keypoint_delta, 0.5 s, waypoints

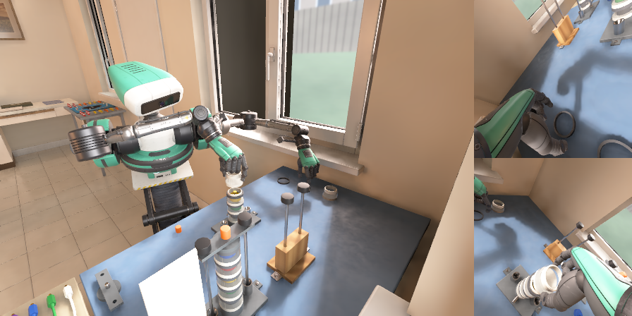R -29 376 703, 0 100 -1, 85 0 -52, 35, tips 16 13 124, 15 81 125, 6 45 63, -10 43 55, -22 42 51. L 274 534 928, 0 100 0, -19 0 98, 49, tips 15 -3 124, 15 -90 125, 7 -44 74, -10 -41 66, -22 -39 60. Base. Camera 583, -2 41 91, 100 5 0

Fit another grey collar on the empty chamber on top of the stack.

R501519497513499493487499509t500509499i501490499m500500500r500499500l500500500 L498517500502500495500500504t500501500i500500500m500500500r500500499l500500500 B500500500
